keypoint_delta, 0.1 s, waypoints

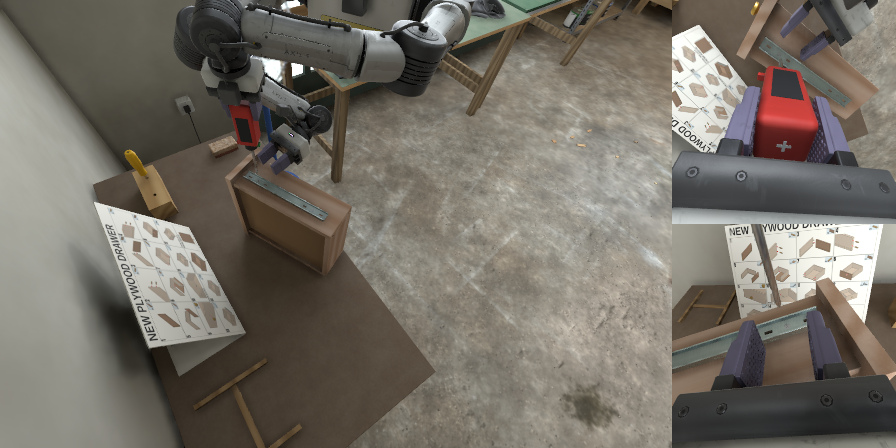R -143 607 565, -67 20 -72, -74 -3 68, 40. L -166 415 532, -1 98 17, 99 2 -10, 42. Base. Camera 1700, 4 85 53, 100 -5 0

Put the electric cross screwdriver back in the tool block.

R502485499523504477473502525 L494489494503500474537502516 B500500500
